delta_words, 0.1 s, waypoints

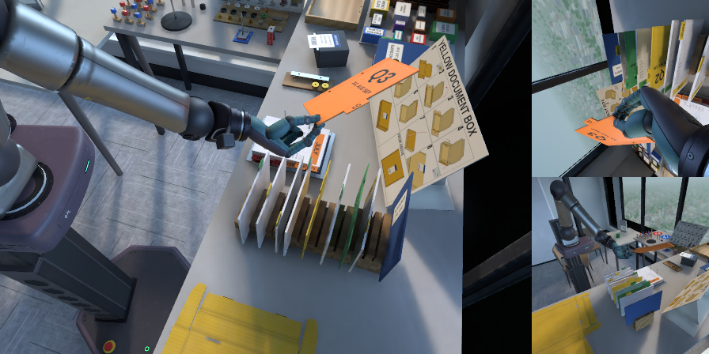R 89 518 458, 90 -23 38, 38 85 -37, 0, tips 15 41 124, 24 52 125, 7 53 125, -9 41 57, -20 38 54. Base. Camera 882, -1 84 54, 100 2 0

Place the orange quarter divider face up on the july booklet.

R left 34 down 34 away 55 tipaway 8 cw 7 tipleft 7 open 1t506536479i495482491m497480488r500500499l500500501 B500501500
